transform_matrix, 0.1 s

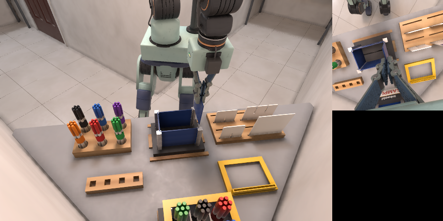R 443 163 222, -5 -1 -100, -25 97 0, 2. Base. Camera 887 119 625, -68 -9 -73, -13 99 0
matrix: -0.966 -0.254 -0.051 0.443 -0.254 0.967 -0.014 0.163 0.053 -0.001 -0.999 0.222; gripper: 0.002
base: 0.000 0.000 0.000

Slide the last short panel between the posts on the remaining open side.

matrix: -0.967 -0.248 -0.052 0.443 -0.247 0.969 -0.013 0.163 0.053 0.000 -0.999 0.217; gripper: 0.000
